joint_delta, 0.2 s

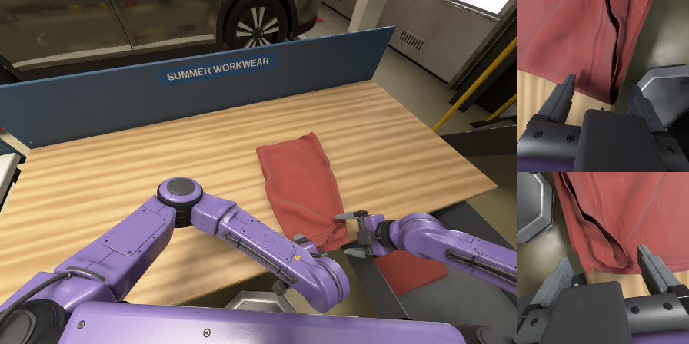R joints 40 98 105 139 -95 -37 -60, 348 -248 855, 29 44 -85, 87 25 43, 93. L joints 66 -6 76 110 -98 -127 94, 289 -116 851, 50 -1 -87, -81 -37 -46, 75. Torso joints 764. Base. Head 3 54. Camera 123 4 1470, 58 3 -81, 5 -100 0

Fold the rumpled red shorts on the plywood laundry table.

R493483492487473506511500 L489503488491472521485500 T501 B500500500
